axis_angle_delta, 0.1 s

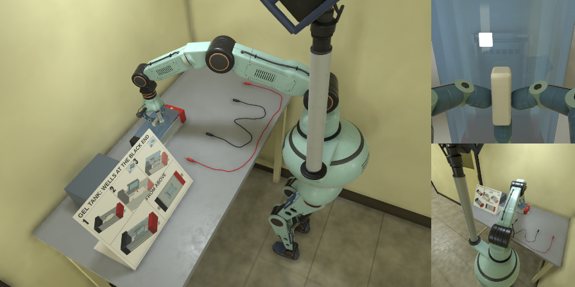R 637 191 78, -1 -2 -100, 88 -48 0, 19, tips 0 -18 132, 13 8 132, -16 9 132. Base. Camera -200 946 1078, 39 -55 -74, -86 -49 -9

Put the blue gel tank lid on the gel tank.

position: 0.0 0.2 -0.7; rotation: 1.00 0.00 0.00 0.5; gripper: 0.4; thumb: 0.0 0.6 -0.4; index: -0.6 -0.8 -0.6; middle: 0.2 -0.1 -0.1
base: 0.0 0.0 0.0
